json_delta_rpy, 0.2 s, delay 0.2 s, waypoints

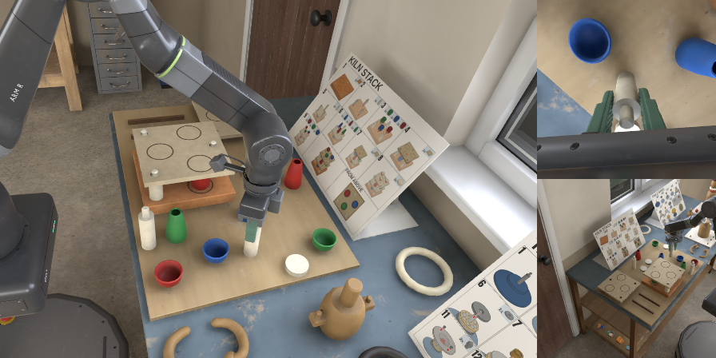R 576 -83 84, 0 0 -100, 48 88 0, 29. Base. Camera 386 -615 724, 27 70 -66, 96 -25 13

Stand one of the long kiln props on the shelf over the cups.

{"arm": {"position": {"x": -3.2, "y": 3.4, "z": 27.0}, "rotation": {"roll": -0.2, "pitch": -0.8, "yaw": 0.5}, "grip": 0.22}}
